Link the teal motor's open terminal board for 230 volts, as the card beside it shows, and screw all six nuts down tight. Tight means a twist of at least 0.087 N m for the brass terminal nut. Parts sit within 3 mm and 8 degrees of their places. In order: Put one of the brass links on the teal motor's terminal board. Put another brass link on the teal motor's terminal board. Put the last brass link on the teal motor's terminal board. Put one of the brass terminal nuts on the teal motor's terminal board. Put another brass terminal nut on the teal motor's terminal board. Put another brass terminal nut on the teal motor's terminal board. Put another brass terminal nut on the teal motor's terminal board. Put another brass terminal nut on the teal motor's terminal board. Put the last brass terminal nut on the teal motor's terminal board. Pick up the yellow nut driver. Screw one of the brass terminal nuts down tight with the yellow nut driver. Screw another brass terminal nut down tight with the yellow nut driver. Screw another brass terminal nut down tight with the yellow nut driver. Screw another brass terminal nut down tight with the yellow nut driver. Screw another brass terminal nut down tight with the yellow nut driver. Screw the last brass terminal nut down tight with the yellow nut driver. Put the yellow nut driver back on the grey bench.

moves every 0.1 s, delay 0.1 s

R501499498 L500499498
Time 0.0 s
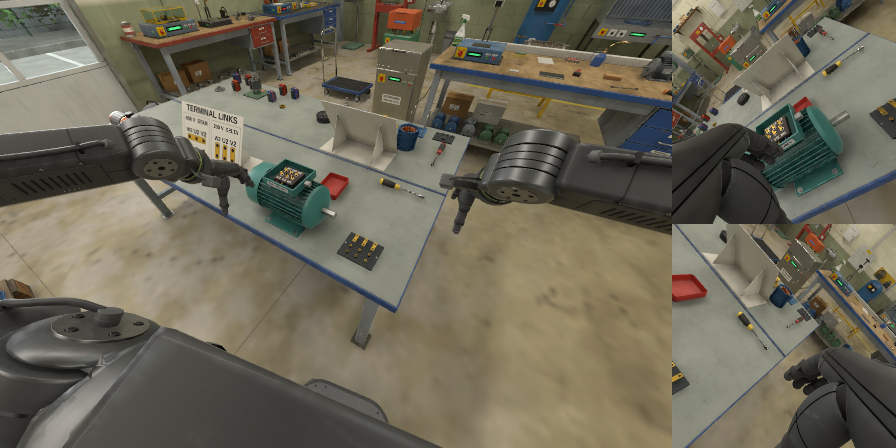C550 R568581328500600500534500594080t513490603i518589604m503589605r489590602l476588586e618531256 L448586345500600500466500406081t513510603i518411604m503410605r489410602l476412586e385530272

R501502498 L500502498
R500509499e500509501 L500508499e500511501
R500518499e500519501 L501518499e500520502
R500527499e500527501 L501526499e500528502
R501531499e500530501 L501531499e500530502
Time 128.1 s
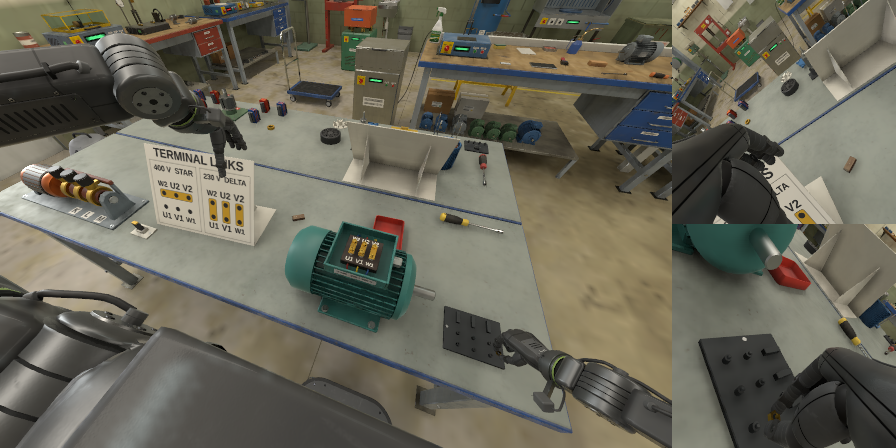C550 R605651276500600500481500598000t512529605i514547606m505537556r492535550l482534545e630558202 L450565352500600500487500401081t513510603i518411604m503410605r489410602l476412586e389522278

R487446506500496500500
R481440509500496500500t502507498i500493498
R473440513500496500500
R467442516500496500500
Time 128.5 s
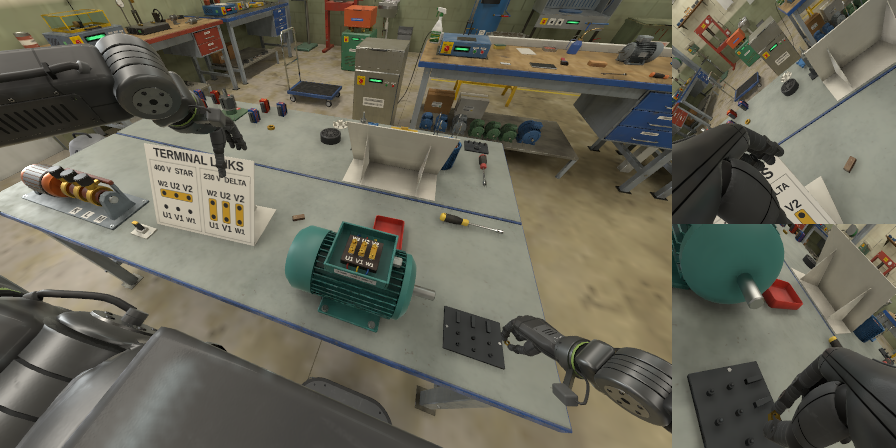C550 R602635278500600500478500598000t513529605i514547606m505537556r492535550l482534545e630553196 L450565352500600500487500401081t513510603i518411604m503410605r489410602l476412586e389522279

R461446520500496500500
R457451522500496500500
R453456525500496500500
R450461526500496501500e506500553
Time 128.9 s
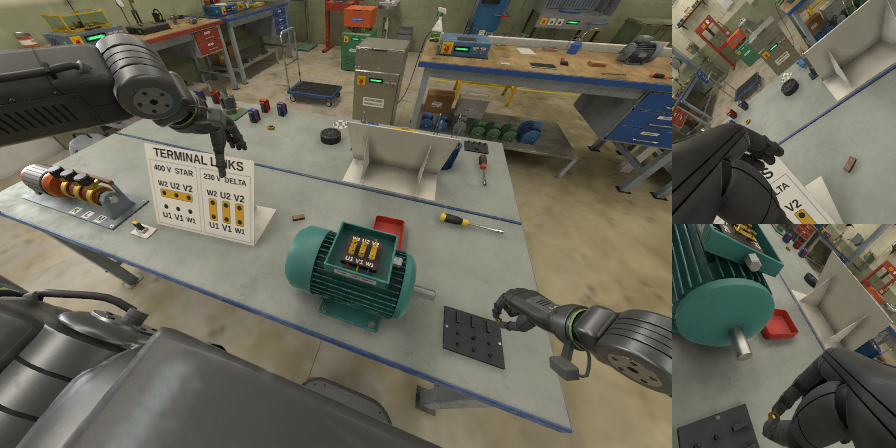C550 R587615286500600500473500596000t514529605i513547606m505537556r492535550l482534545e631552199 L450565352500600500487500401081t513510603i518411604m503410605r489410602l476412586e390522279

R447465528
R445470529501497500500
R443475530501496500500
R441479531501496500500
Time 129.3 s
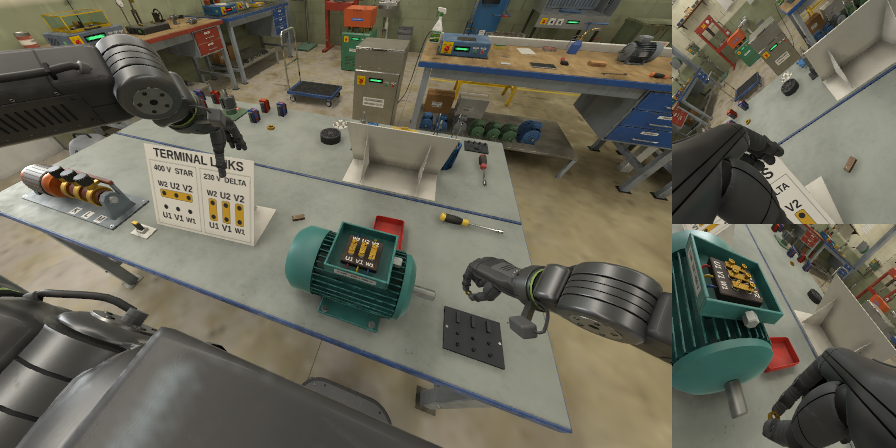C550 R572604294500600500470500595000t514529605i513547606m505537556r492535550l482534545e632552219 L450565352500600500487500401081t513510603i518411604m503410605r489410602l476412586e389522278

R440484531500496500500e477497580
R439489531500496500500e471498577
R439496531501496501500e465501571
R440502531501496501500e460505565
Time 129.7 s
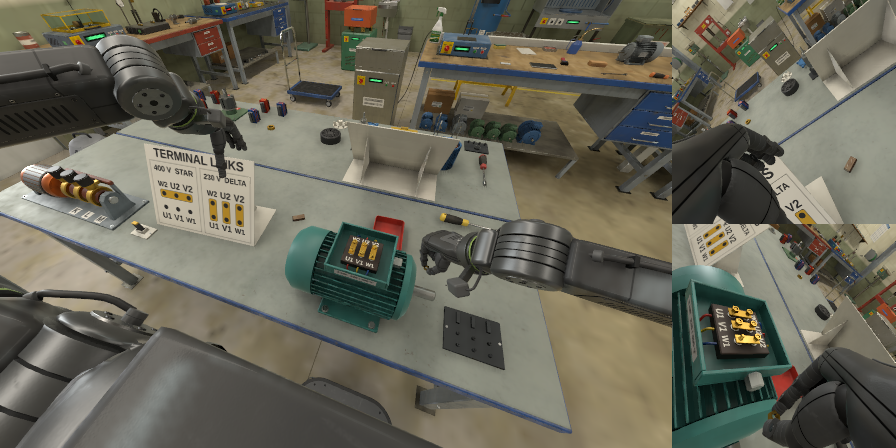C550 R549598307501600499465501594000t514529605i513547606m505537556r492535550l482534545e626552246 L450565352500600500487500401081t513510603i518411604m503410605r489410602l476412586e389522278

R447509528501497501500e460509554
R455514523501497500500t499507498e465511542
R468516516501497500500e474510528
R479515510501496501500
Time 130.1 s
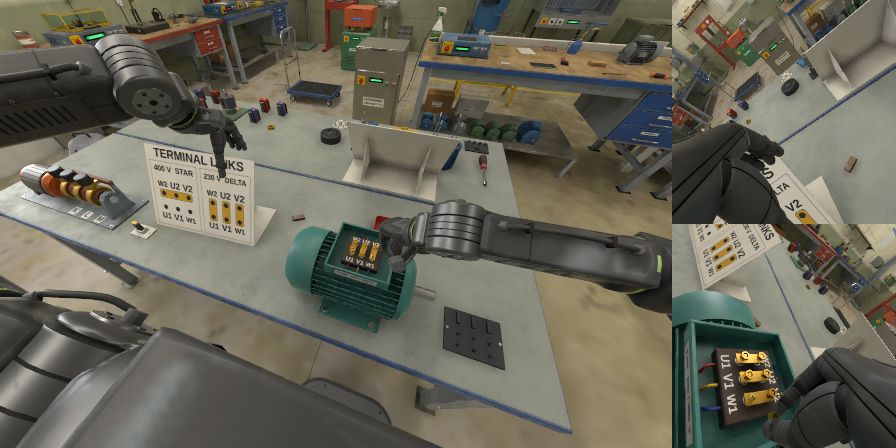C550 R531601316501600499461501592000t513529605i513547606m505537556r492535550l482534545e613554266 L450565351500600500487500401081t513510603i518411604m503410605r489410602l476412586e390522278

R489511505
R494508503501497501500
hold
hold
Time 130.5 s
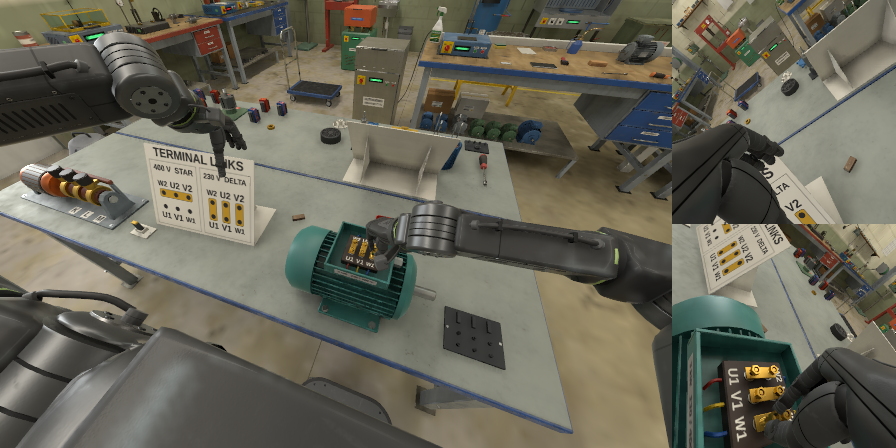C550 R527604319500600500458500591000t512529604i513547606m505537556r492535550l482534545e608556271 L450565351500600500487500401081t513510603i518411604m503410605r489410602l476412586e390522278

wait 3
R501500498
hold
R501501498
R501503498
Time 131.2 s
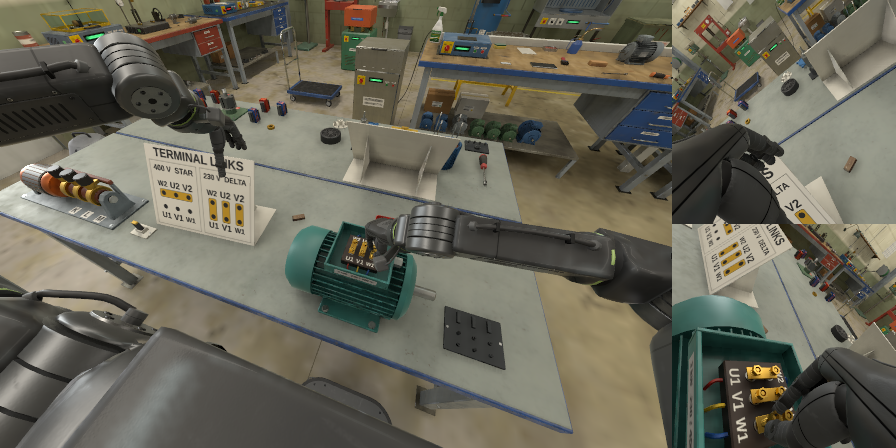C550 R526605319500600500457499590000t512529604i513547606m505537556r492535550l482534545e608556271 L450565351500600500487500401081t513510603i518411604m503410605r489410602l476412586e390522278

R501505498t502507498
R501505498
R501504498
R500503499
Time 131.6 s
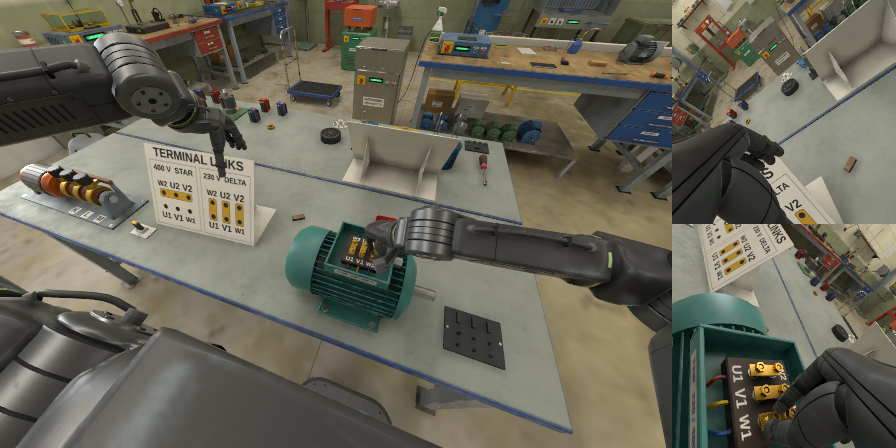C550 R527607319500600500457500590000t513529605i513547606m505537556r492535550l482534545e608557271 L450565351500600500487500401081t513510603i518411604m503410605r489410602l476412586e390522278

R500502499
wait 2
Rt500503499i500496499
Rt500499500i500499500
Ri500501500
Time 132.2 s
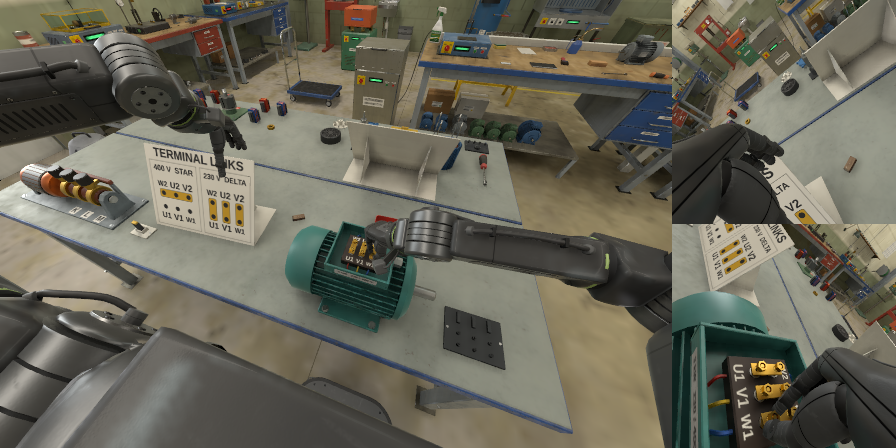C550 R527607319500600501457499590001t513529605i513547606m505537556r492535550l482534545e608558271 L450565351500600500487500401081t513510603i518411604m503410605r489410602l476412586e390522278

R501501498t500499500i500502500
Rt500498500i499503500
Rt500497500i499504500
Rt500495500i499508499m500500502r500500502l500500501
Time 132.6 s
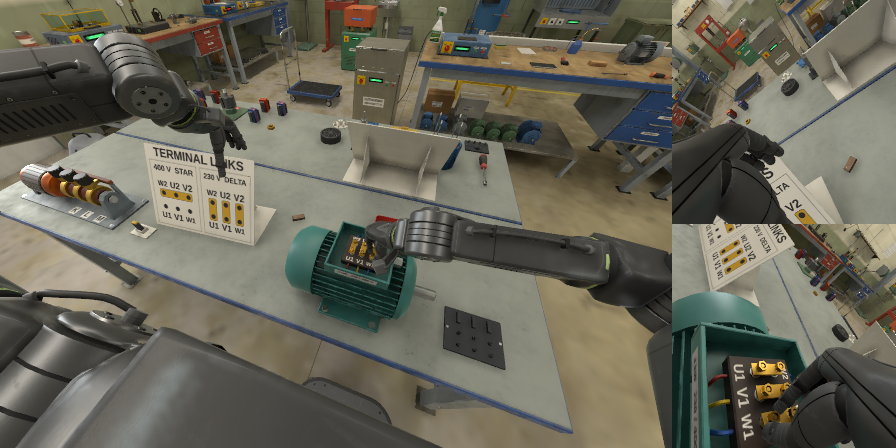C550 R527607319500600501457499590003t513527605i513549606m505537556r492535550l482534545e608558271 L450565351500600500487500401081t513510603i518411604m503410605r489410602l476412586e390522278

Ri499508499m500501503r500500503l500500502
Rt500498500m500501503l500499504
Rt500501500i500504500m500501503r499500503
R500498499t500502500i500499500m500500502l500499502
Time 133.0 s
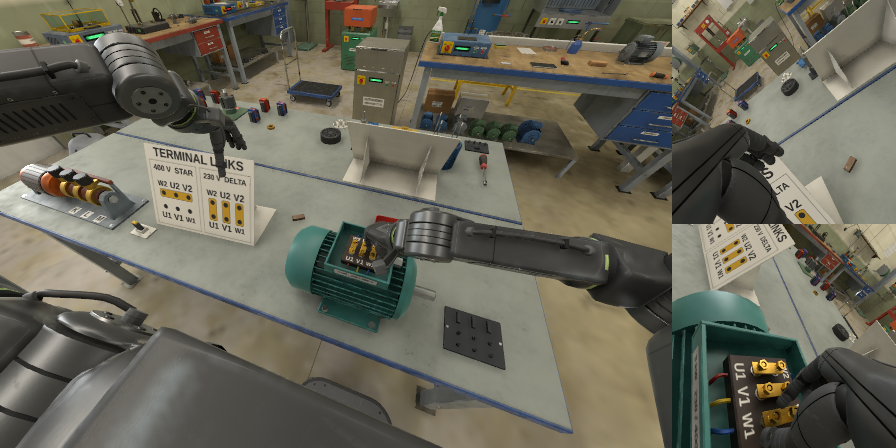C550 R527608319500600500457500590012t512523605i512557605m505538559r492535553l482534548e608558271 L450565351500600500487500401081t513510603i518411604m503410605r489410602l476412586e390522278

R500495499r500500502l500499502
R500490499i500497500m500500501l500500501
R501483498m500500501
R501483498r500499501
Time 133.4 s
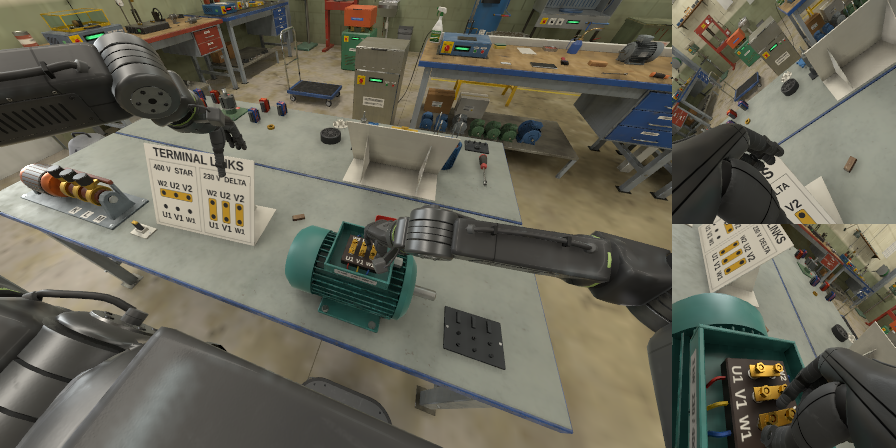C550 R526606319500600501457499590009t513524605i513555605m505537561r492534555l482533550e608557271 L450565351500600500487500401081t513510603i518411604m503410605r489410602l476412586e390522278

R501488498m500500501
hold
Rm500499501
hold
